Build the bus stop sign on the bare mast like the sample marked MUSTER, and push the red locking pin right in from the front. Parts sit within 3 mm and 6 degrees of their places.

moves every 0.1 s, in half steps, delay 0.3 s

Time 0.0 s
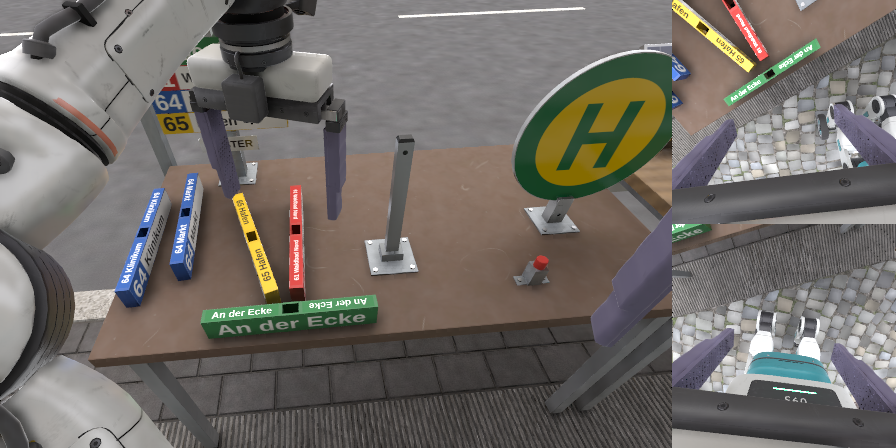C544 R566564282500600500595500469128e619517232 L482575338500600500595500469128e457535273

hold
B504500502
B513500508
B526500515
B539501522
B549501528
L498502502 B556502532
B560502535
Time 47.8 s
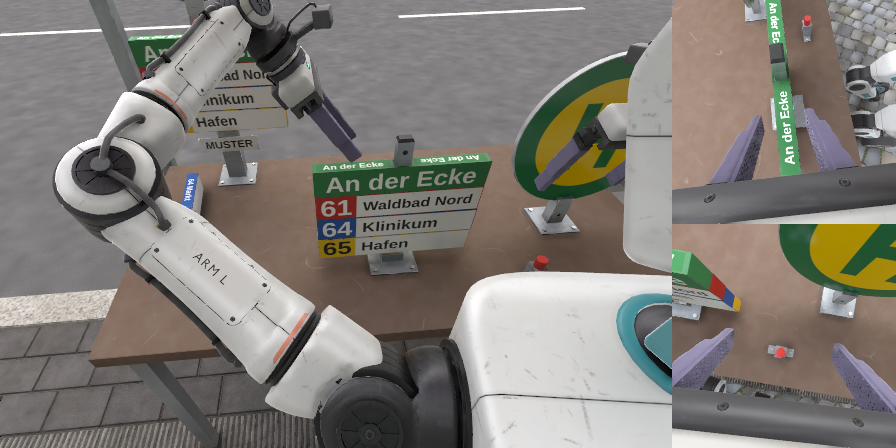C544 R606603382492594535599503513128e670535313 L507590393556583506511499401054e447556321

hold
hold
hold
B499500501
B495500509
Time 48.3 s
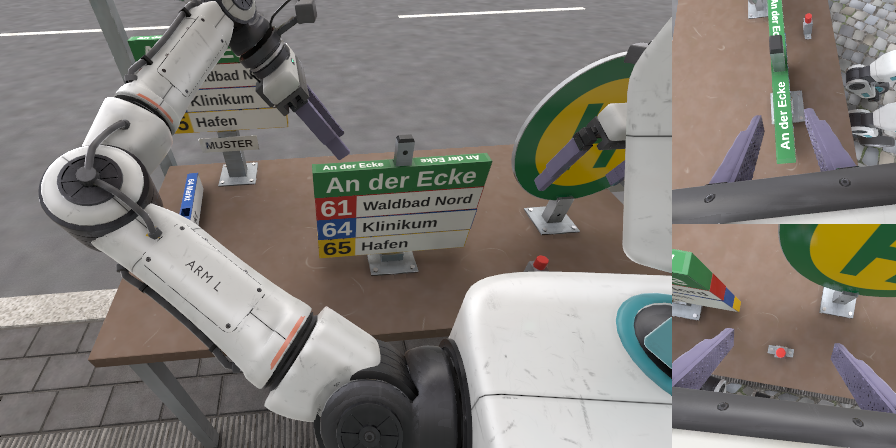C544 R606603382492594534599503513128e670535313 L501587391555583507514499401054e445556318

B487500525
R498498498 L498498498500498500500 B479499542
R496498498 L496498496 B472499555
B469498562
L498500498 B468498563
R500500500 B470498559
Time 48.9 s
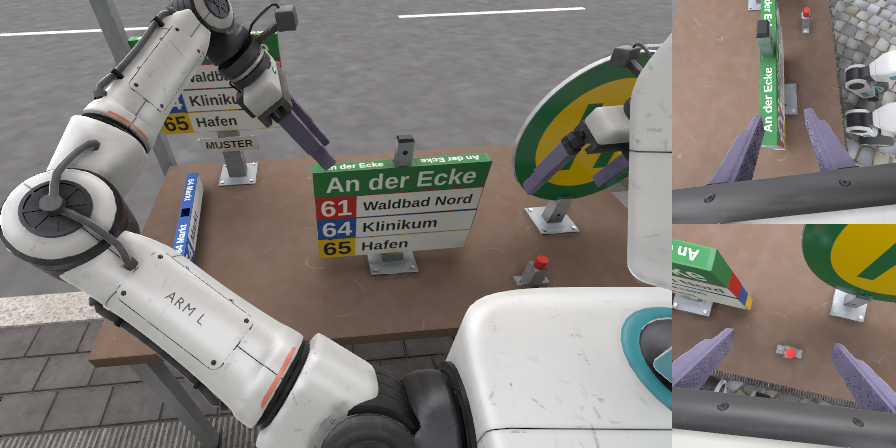C544 R598603380490594534598503520128e667535315 L492587381555583511521498402054e441556304

B475499549
L502500502 B483499535
R502500502 B492500518
hold
R502502502 L502502504
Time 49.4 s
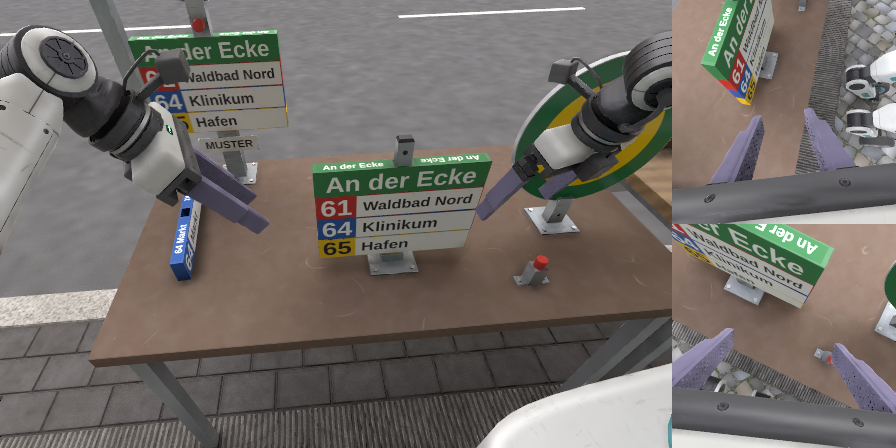C544 R572603367483594531591503541128e654535320 L469587344551583523543499410054e437556258

hold
hold
hold
hold
R502502502500500500460
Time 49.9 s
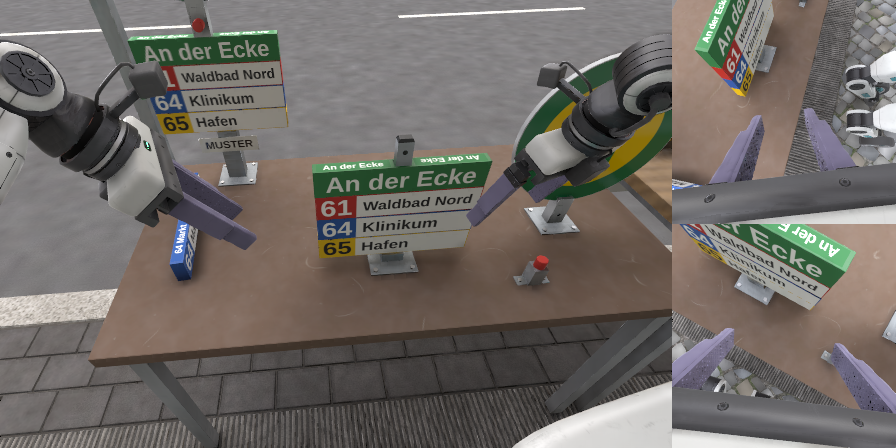C544 R569603366482594530590503544128e652535320 L467587340550583525546499411054e437556253

R516510511504502502460
R531520521508504502460
R547530532510506504500e548536504
R558538541514510505460e560548503
R568544547516510505478e564558499
R572546549516510505500e568570499
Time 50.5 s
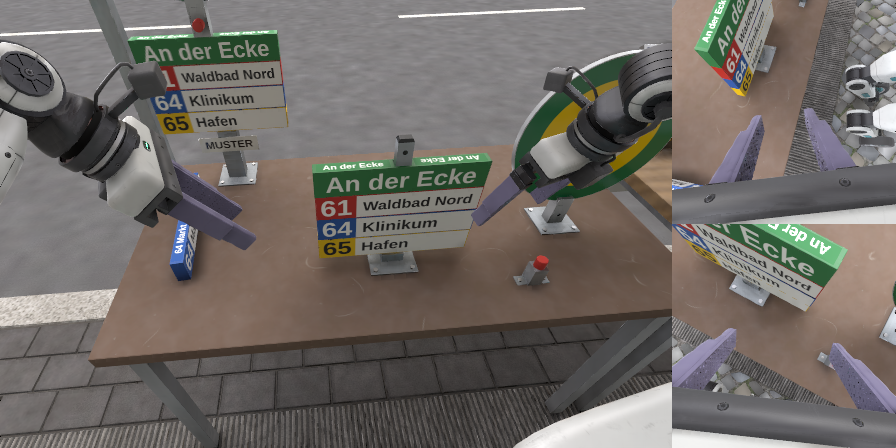C544 R572605368481592533590503543112e656537320 L467587340550583525546499411054e437556253

R574548549516510505500e566578497
R574546549516512505500e561574489
R574546551516512505500e553576484
R574548551514512503500e547570480
R576546551514512503500e541562474
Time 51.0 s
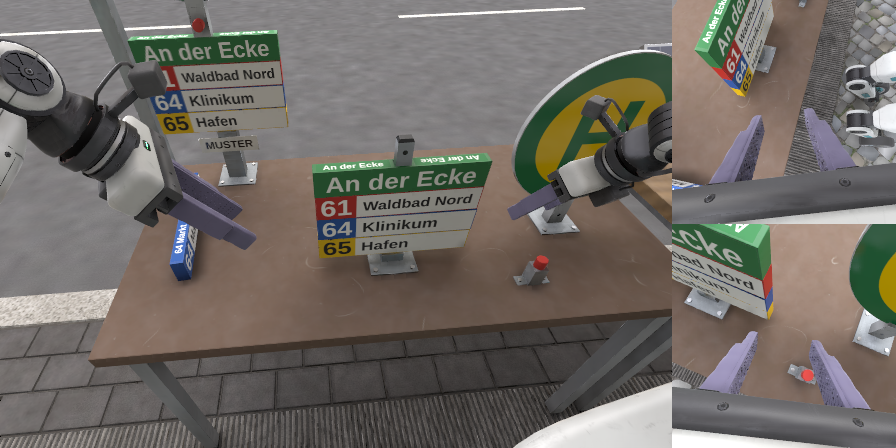C544 R589616380480587546593502536068e674555320 L467587340550583525546499411054e437556253

R576546549516512503500e535558471
R576546549516512501500e529552473
R574546551514512501500e523548477
R574546551514512501500
R572544549514512501500
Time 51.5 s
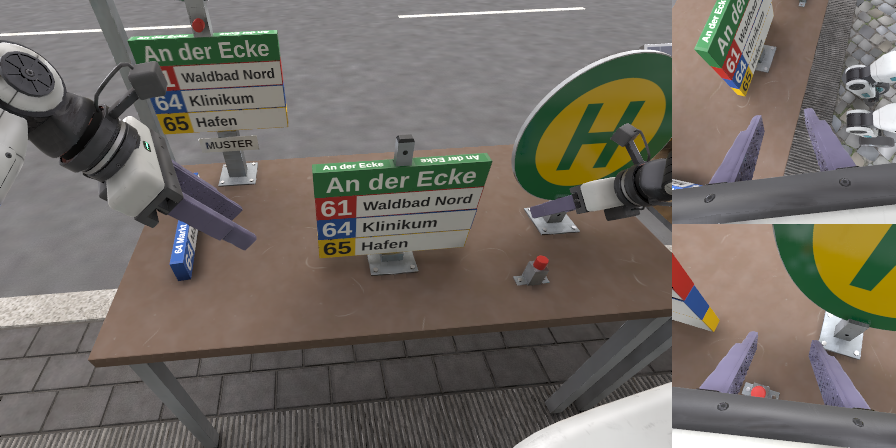C544 R612630395483577561597502525068e687573314 L467587340550583525546499411054e437556253

R564538543512510503500
R555534536510510500500
R543526528510508500500
R531520521508506500500
R518510511
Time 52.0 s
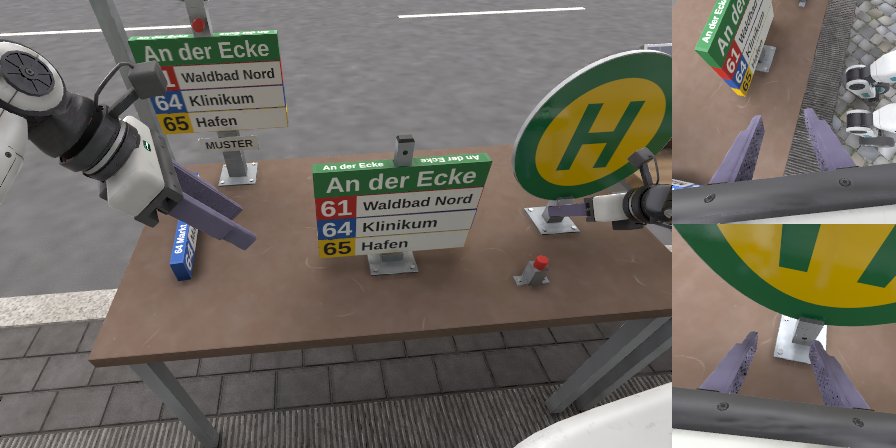C544 R632643409489569572599501514068e691583308 L467587340550583525546499411054e437556253

hold
R500500500500502500500
hold
hold
R497512516
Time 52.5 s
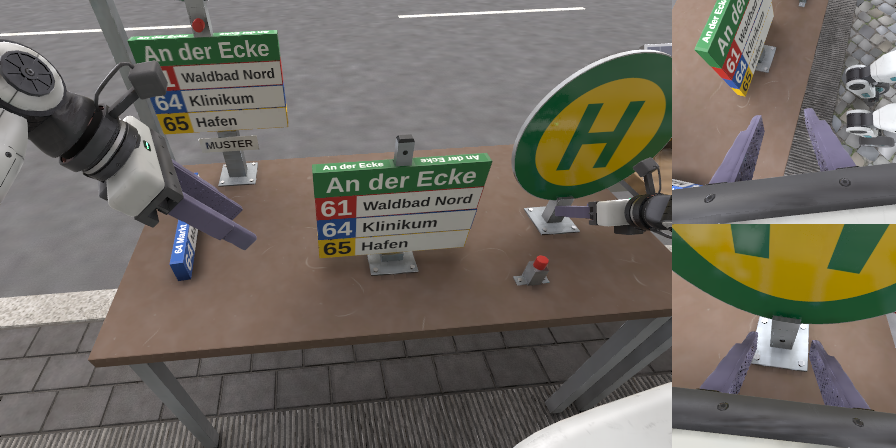C544 R639647413492565576600500510068e692585307 L467587340550583525546499411054e437556253

R495526534
R496538546
R496540550
R496538544
R496532538
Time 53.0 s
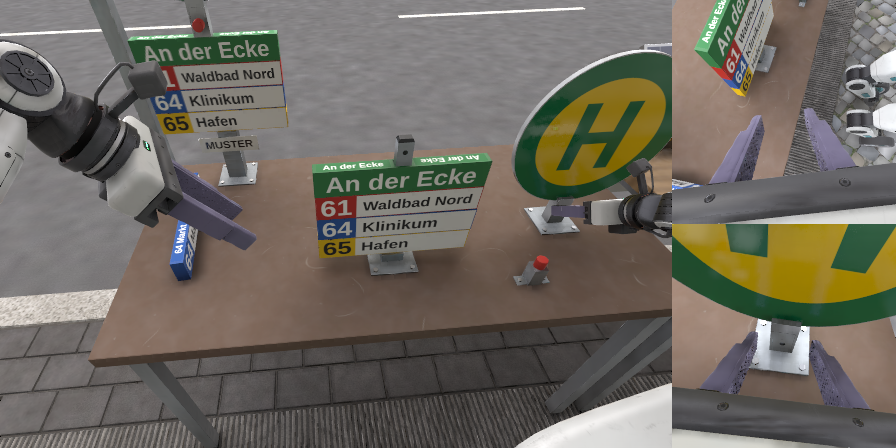C544 R638650417493565576600500509068e690584311 L467587340550583525546499411054e437556253

R497522528
R497514518
R500508508
R500502502
hold
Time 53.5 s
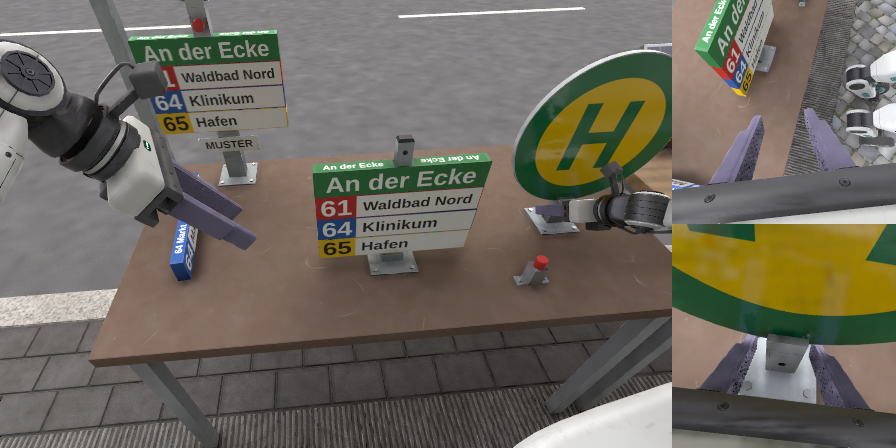C544 R637660428493565576600500509068e682585322 L467587340550583525546499411054e437556253

R500500500500500500460
R500500500500500500460
R502500500500500500460
hold
R500500500500500500460
R500500500500500500490
R500500500500500500490
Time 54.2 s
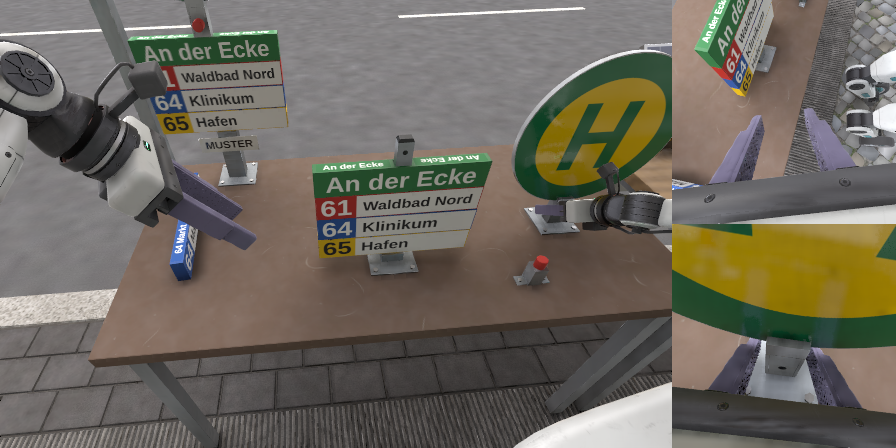C544 R637661430493565576600500509047e681585323 L467587340550583525546499411054e437556253

R500500500500500500490
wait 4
R500480500
R500458500
R496424502502500500500
R492398500
R472398499
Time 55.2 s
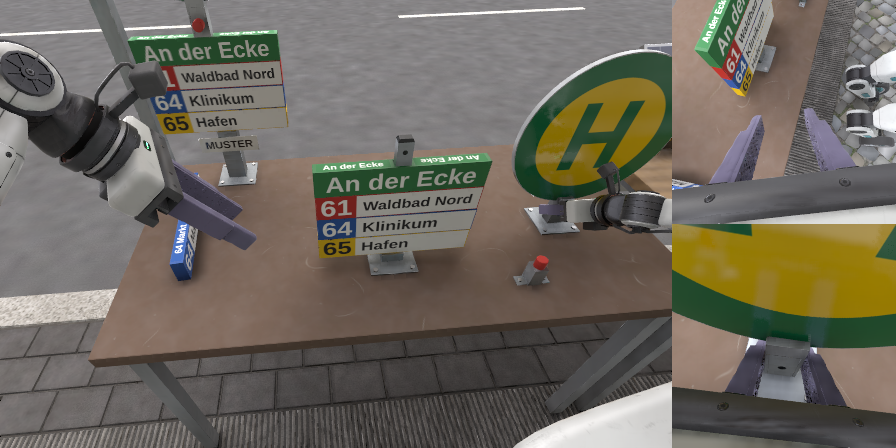C544 R637661429493565576600500509039e681585323 L467587340550583525546499411054e437556253

R452408498
R434416497
R424424495
R422430493
R420436491
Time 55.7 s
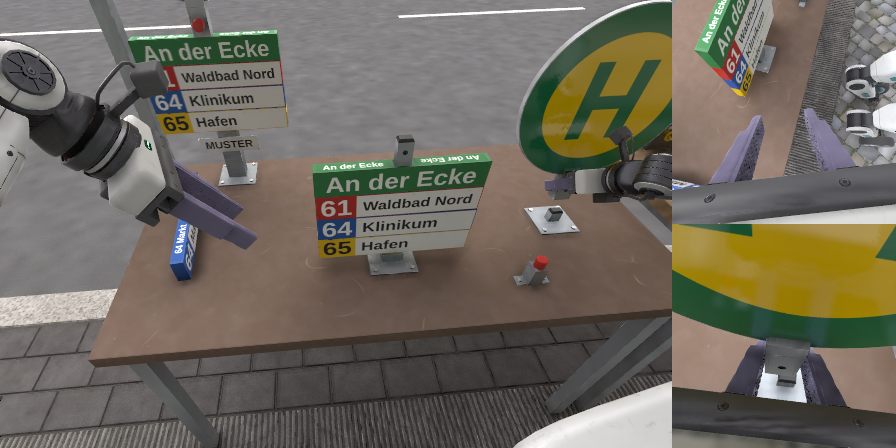C544 R632639429493566575600500509039e682579321 L467587340550583525546499411054e437556253

R416438488
R414442486e451462530
R414442486e447460528
R415444484e445464526
R415446482e443466524
